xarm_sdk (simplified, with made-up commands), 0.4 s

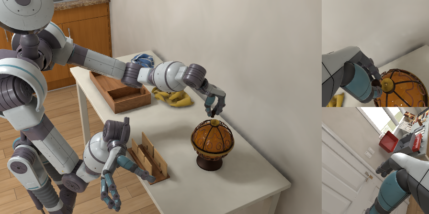R 490 -588 479, 69 -68 -25, -70 -72 0, 119, tips 21 -14 152, 30 130 154, 6 130 155. L 821 44 318, 0 -1 -100, -83 -56 1, 19, tips 22 -38 153, 33 -76 154, 9 -78 155. Base. Camera 558 -1369 1379, 1 80 -59, 100 1 2
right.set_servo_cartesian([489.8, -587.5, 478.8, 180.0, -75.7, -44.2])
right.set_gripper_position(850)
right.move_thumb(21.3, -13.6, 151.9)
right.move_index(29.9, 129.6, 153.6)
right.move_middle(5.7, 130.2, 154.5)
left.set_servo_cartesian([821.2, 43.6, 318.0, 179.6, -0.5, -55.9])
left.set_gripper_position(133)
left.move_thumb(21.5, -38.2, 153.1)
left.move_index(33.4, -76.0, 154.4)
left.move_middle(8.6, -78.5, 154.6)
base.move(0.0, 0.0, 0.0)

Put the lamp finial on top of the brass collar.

right.set_servo_cartesian([489.8, -587.7, 478.7, 180.0, -75.7, -44.2])
right.move_thumb(21.2, -13.5, 151.9)
left.set_servo_cartesian([832.8, 28.3, 315.9, 180.4, -0.4, -56.0])
left.set_gripper_position(26)
left.move_thumb(22.6, -51.2, 149.5)
left.move_index(32.4, -70.2, 152.6)
left.move_middle(8.3, -70.6, 151.6)
base.move(0.2, -0.1, 0.0)
